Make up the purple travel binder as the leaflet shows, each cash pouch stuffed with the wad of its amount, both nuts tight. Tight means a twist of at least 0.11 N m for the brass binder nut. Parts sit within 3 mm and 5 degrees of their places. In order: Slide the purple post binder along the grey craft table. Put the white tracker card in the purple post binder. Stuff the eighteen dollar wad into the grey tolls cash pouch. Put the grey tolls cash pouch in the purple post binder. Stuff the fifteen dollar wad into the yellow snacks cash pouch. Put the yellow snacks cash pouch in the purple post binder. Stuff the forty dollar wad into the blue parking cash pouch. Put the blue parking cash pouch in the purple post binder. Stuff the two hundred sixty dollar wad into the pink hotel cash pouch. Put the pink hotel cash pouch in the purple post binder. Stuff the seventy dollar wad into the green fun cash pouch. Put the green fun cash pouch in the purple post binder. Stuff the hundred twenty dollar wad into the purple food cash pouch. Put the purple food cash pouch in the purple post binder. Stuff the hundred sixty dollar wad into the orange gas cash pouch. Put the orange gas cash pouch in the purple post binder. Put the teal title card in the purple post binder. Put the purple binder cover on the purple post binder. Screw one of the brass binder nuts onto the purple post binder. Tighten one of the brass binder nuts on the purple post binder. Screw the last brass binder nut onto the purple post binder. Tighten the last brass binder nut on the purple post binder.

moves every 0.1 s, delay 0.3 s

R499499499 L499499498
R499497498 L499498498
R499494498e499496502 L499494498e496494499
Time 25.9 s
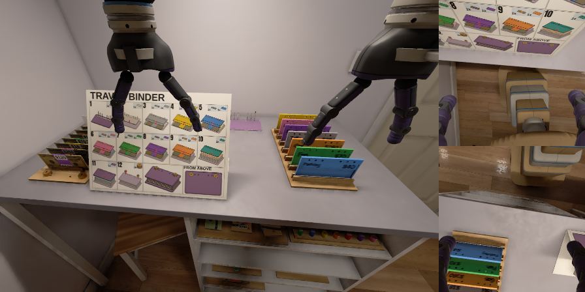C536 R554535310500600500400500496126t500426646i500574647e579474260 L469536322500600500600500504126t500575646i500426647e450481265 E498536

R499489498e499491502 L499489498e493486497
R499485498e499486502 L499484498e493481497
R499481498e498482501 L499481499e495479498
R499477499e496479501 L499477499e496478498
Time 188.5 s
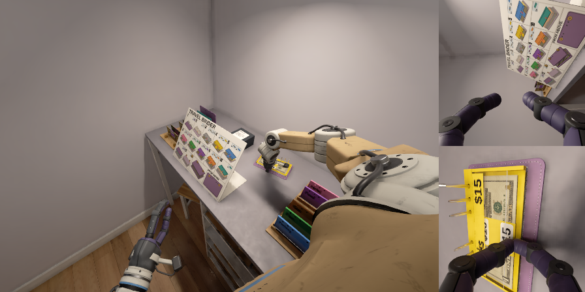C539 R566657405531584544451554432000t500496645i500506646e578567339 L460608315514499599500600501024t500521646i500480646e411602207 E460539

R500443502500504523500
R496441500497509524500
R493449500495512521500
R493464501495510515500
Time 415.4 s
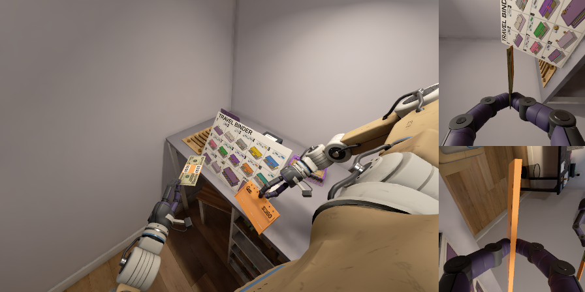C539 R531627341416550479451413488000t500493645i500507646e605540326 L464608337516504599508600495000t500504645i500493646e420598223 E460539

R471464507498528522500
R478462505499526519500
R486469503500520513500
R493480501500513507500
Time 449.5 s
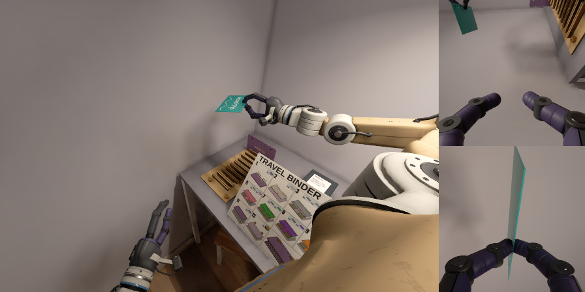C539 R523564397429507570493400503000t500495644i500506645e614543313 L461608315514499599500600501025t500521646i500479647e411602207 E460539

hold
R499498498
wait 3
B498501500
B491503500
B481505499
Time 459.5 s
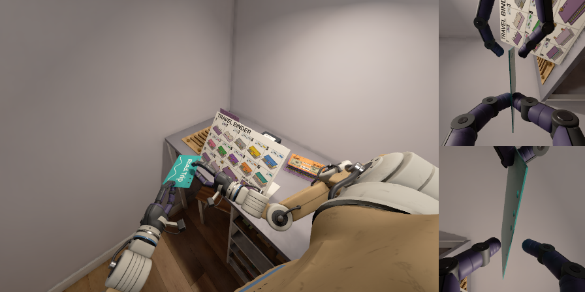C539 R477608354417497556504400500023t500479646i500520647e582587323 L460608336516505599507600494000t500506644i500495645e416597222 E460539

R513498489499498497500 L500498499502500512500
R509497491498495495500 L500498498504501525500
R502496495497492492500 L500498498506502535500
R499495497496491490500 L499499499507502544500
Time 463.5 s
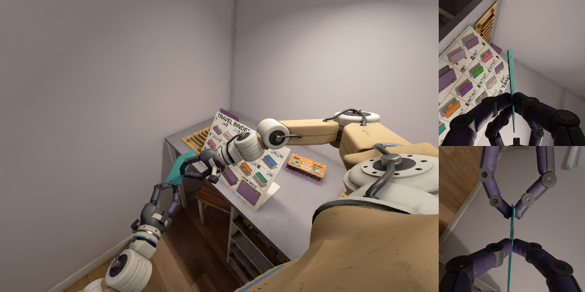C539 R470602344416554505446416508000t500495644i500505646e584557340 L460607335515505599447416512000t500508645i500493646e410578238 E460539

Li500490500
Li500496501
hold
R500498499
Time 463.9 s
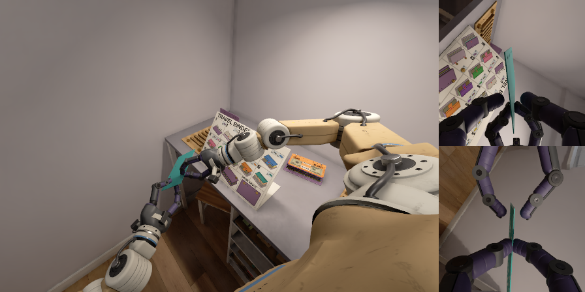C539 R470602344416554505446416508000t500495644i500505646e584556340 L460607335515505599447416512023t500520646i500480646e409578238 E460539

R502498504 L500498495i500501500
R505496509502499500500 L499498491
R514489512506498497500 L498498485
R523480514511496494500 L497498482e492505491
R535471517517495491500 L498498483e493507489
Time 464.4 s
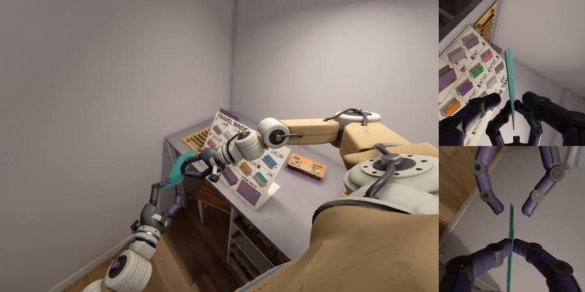C539 R471602347416554505446416507000t500495644i500505646e585556339 L460607334515505599447416512024t500520646i500480647e409578237 E460539

R543466519520494489500 L498498488e495506491
R548464521522494488500 Le498503495
R549466522522494487500
R551467523522495486500
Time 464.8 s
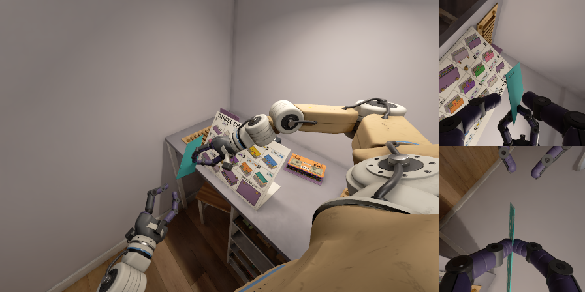C539 R484592355422561513438423486000t500495644i500505646e594546336 L459607328515505599447416512024t500520646i500480647e406580233 E460539

R552470523522497485500 L500498498
R554472523523498485500
R554475523522499485500 L500499498500500499500
R556479523522501484500e519494476 L500499497499500495500
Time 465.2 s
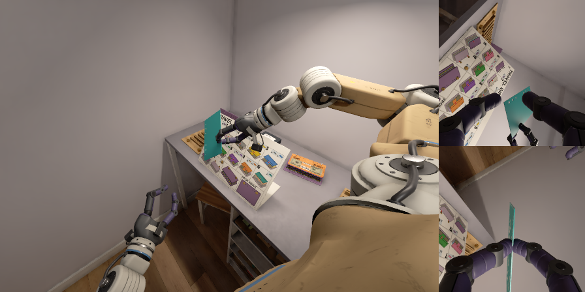C539 R506579365433568529427445460000t500495644i500505646e604537327 L459607328515505599447416512024t500520646i500480647e405581233 E460539

R557484523521502483500 L500499496499500488500
R557490523520504483500 L500499494497499477500
R559495523519506482500 L500499492496499466500
R559503522517507482500 L500499490495498457500
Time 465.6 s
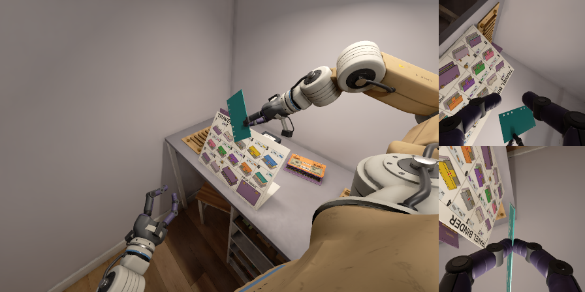C539 R529571376448569550418476448000t500495644i500505646e612533316 L459607328516505599441420513024t500520646i500480647e405581232 E460539

R557511520515509481500 L500499489495498453500e503516484
R555520518513510480500 L500500489495498452500e504516484
R553527517510511480500 L500499489495499451500e505516483
R550535514507512479500 L500500489494499450500e505516482
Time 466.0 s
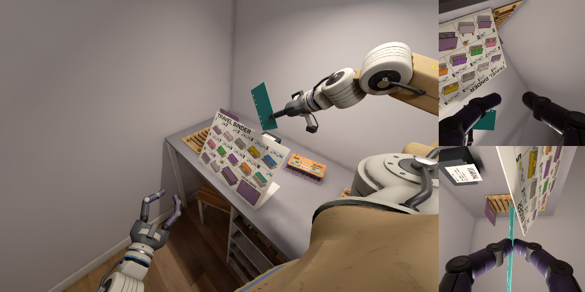C539 R554572387471565570412510454000t500495644i500505646e617530305 L459607325515503599407467515024t500520646i500480647e405588226 E460539

R546540511505512479500 L501499490494499451500e505514484
R542545508503512478500 L500500490493499451500e505513484
R540549506501511477500 L500499489493500451500e504512483
R537552503500510476500 L500499489493500451500e505511483
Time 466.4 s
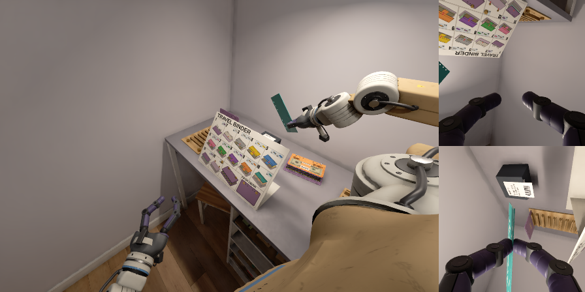C539 R575587394501561579414541470000t500495644i500505646e617530304 L459608321514501599408537513024t500520646i500480647e407594219 E460539

R534554500499508476500 L500499490494500452500e506510484
R533556497498507475500 L501499490494500454500e506509486
R533558495498506473500 L501499491495500459500
R532557493499503471500 L500499494496500471500
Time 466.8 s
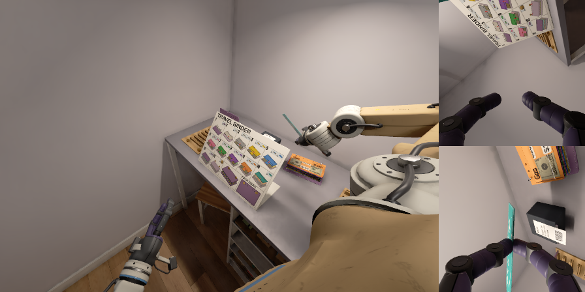C539 R592608397531555577428567480000t500495644i500505646e612534316 L459608317514500599454589506024t500520646i500480647e409599211 E460539

R532556490499501470500 L500499495498500482500
R530549487501499472500 L500498497499500492500
R525540487502498475500
R517525490503497481500
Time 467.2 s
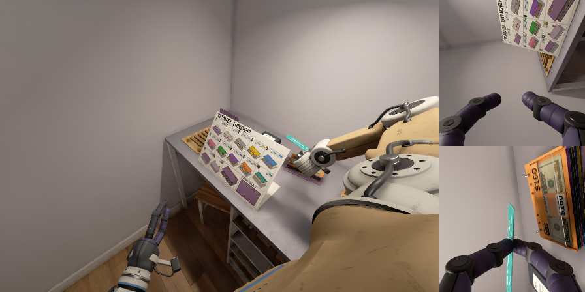C539 R606631395554540574459590482000t500495644i500505646e601549329 L460608315514500599498600500024t500520646i500480647e411602206 E460539

R510514493502498488500
R505506495501499494500
hold
L500499498
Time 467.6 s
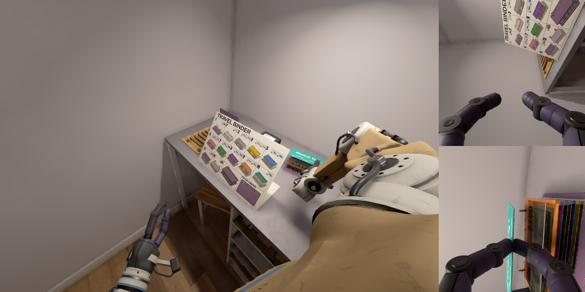C539 R615643392560521577487598484000t500495644i500505646e590565333 L460608315514500599500600500024t500520646i500480647e411602206 E460539

hold
hold
R500499498499500501500
R499499498497501503500
R499500498495501504500
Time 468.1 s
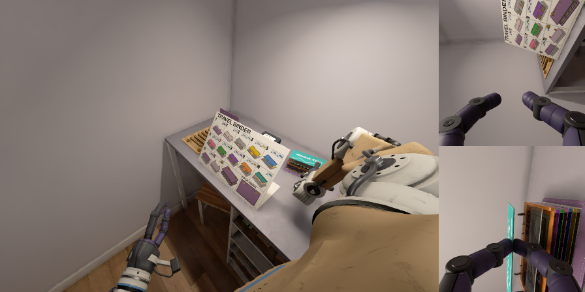C539 R615644391560520577488598484000t500495644i500505646e590567333 L460608315514500599500600500024t500520646i500480647e411602206 E460539

R499501498495501505500
R500502499497501503500
R500503499498500501500
R500502499498500501500
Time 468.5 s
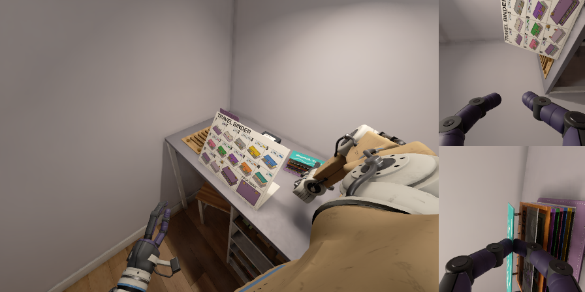C539 R615645391560527575483596479000t500495644i500505646e592564332 L460608315514500599500600500024t500520646i500480647e411602206 E460539

R500499498497500502500e500495502
R501499499494500505500
R500499499490500507500
R500500499487500509500
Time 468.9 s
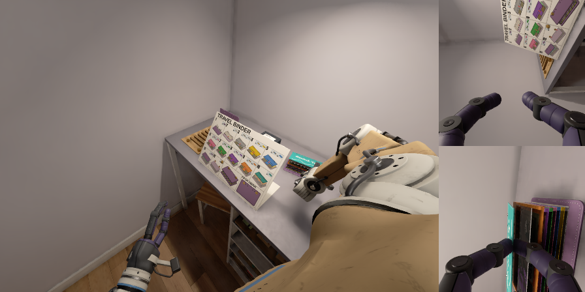C539 R615647391560531574481595475000t500495644i500505646e592563332 L460608315514500599500600500024t500520646i500480647e411602206 E460539

R500501499486500510500
R501502499486500510500
R500502500487500509500
R500501500491500507500t500526482i500456464
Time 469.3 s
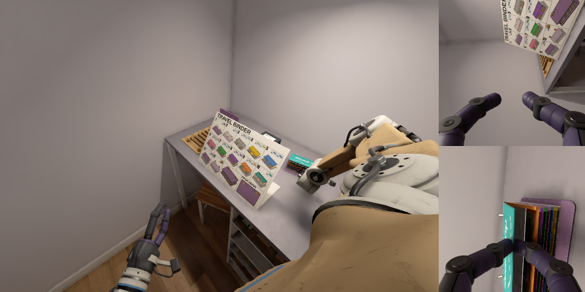C539 R615648391555550567471587460000t500495644i500506646e597556331 L460608315514500599500600500024t500520646i500480647e411602206 E460539

R500500499494500505500
hold
Rt500525484i500456463
hold
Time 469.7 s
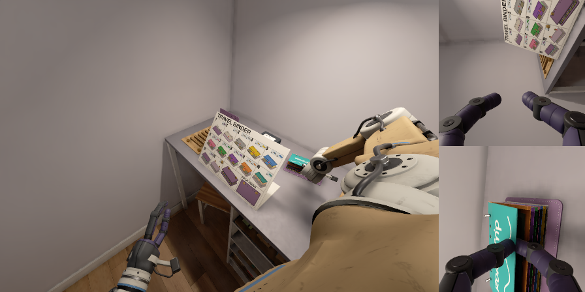C539 R615650392549564559462577449000t500496643i500506647e599552330 L460608315514500599500600500024t500520646i500480647e411602206 E460539

hold
R501497499t500513493i500474485
R501496500t500500499i500499500
R502495501t500498500i500502500
R502495501t500496500i500504500
R502495501t500489501i500510499
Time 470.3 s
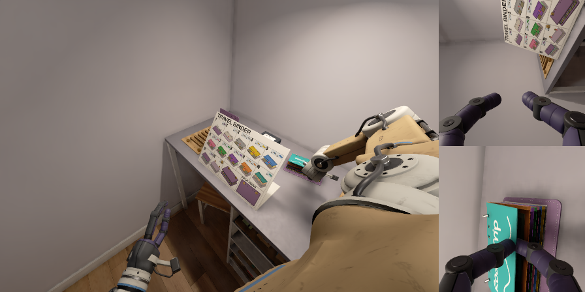C539 R615650392549564559462576448000t500495644i500507647e599551330 L460608315514500599500600500024t500520646i500480647e411602206 E460539

R501496500t500485502i500511499
R498496496t500492502i500507499
R495496491
R492493487
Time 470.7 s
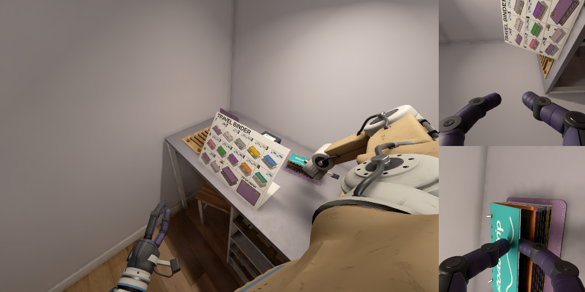C539 R616649393549565559462576448014t500485645i500516647e600550330 L460608315514500599500600500024t500520646i500480647e411602206 E460539

R491490486i500499500
R492489489t500499500
R495490492
R498493496
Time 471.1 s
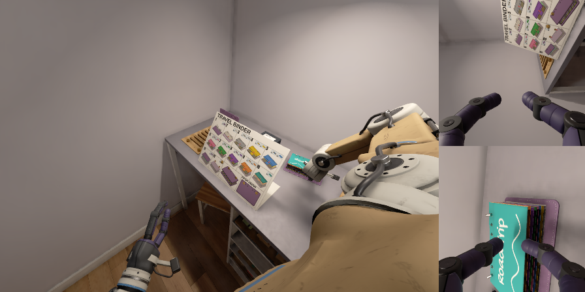C539 R613646388549565559462576448020t500482646i500519646e601548329 L460608315514500599500600500024t500520646i500480647e411602206 E460539

hold
hold
hold
R496495502499500501500t500498500i500502500
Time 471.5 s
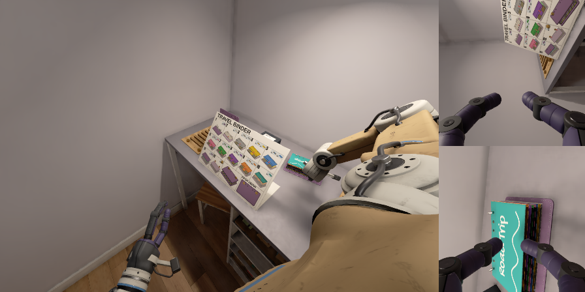C539 R612644387549565559462576448020t500481646i500518646e602547328 L460608315514500599500600500024t500520646i500480647e411602206 E460539

R491490508497500504500
R484482518494500508500
R478473524491500513500
R475458522489499519500
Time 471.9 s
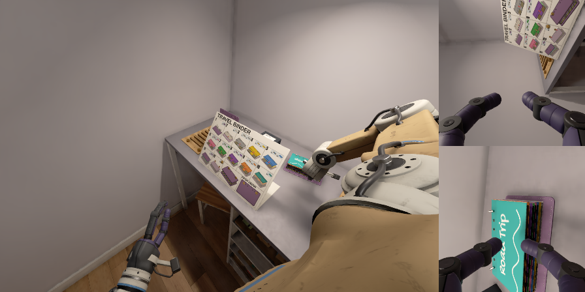C539 R610643389547567558460574446022t500480646i500519646e603546328 L460608315514500599500600500024t500520646i500480647e410602206 E460539

R477449516490498524500
R478459510494497527500
R480478507500495526500
R484492508503496520500
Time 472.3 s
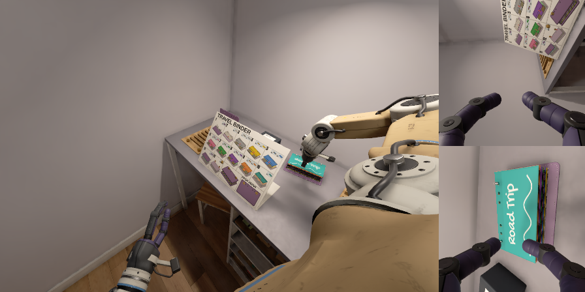C539 R600628397527584548444554437024t500479646i500520646e606539324 L460608315514500599500600500024t500520646i500480647e411602206 E460539

R489500507502497513500
R493502504
R497500501501499502500
hold
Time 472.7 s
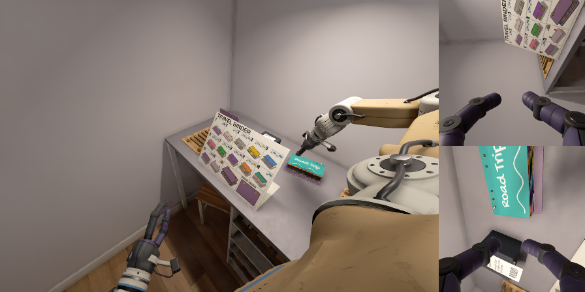C539 R593624402500587549435537434024t500479646i500520646e609536321 L460608315514500599500600500024t500520646i500480647e410602206 E460539

hold
hold
B502500500
B506499500
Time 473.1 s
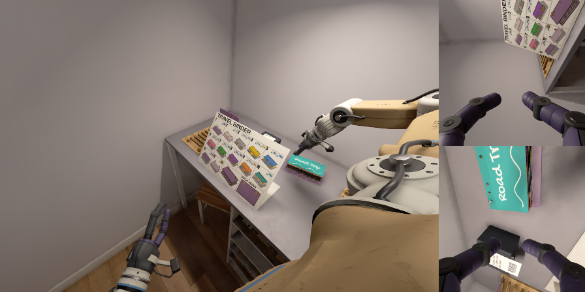C539 R592624402498587550435536434024t500479646i500520646e609536321 L460608315514500599500600500024t500520646i500480647e410602206 E460539

B511497500
B516496500
B520496500
B525495500
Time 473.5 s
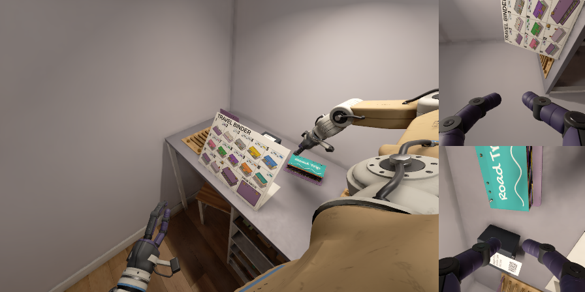C539 R592624402498587550435536434024t500479646i500520646e608536322 L459608315514500599500600500024t500520646i500480647e410602207 E460539

B529494500
B533493500
B536492500
B539491500
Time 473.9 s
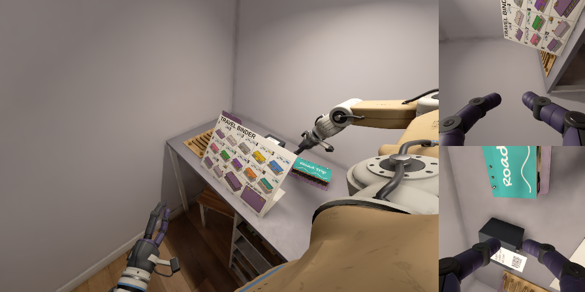C539 R592624402498587550435536434024t500479646i500520646e609536321 L459608315514500599500600500024t500520646i500480647e410602207 E460539

B543491501
B546490501
B547489500
B549489500
